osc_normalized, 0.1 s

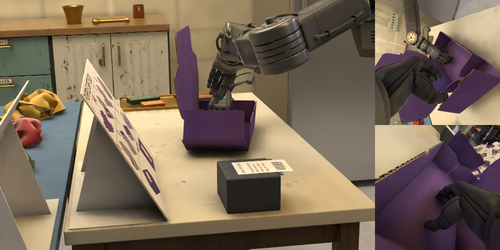R 499 -41 14, 0 0 -100, -19 98 0, 56, tips 13 5 104, 18 74 105, 3 74 105, -10 75 102, -24 76 91. L 445 150 153, 40 7 -91, -23 97 -3, 36, tips 12 -13 104, 18 -60 106, 4 -62 105, -10 -61 103, -23 -67 92. Base. Camera -104 1609 497, 39 -89 -26, -92 -39 -3

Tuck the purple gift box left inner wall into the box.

[-0.002, 0.002, 0.001, 0.000, 0.000, 0.000, -0.36, 0.000, 0.000, 0.000, 0.000, 0.000, 0.000, 0.000, 0.000, 0.000, 0.000, 0.000, 0.000, 0.000, 0.000, 0.000, -0.032, 0.129, -0.022, -0.063, 0.010, 0.004, -0.37, 0.006, -0.008, -0.003, 0.000, 0.000, 0.000, 0.000, -0.016, -0.001, 0.000, 0.000, 0.000, 0.000, 0.000, 0.000, 0.000, 0.000, 0.000]
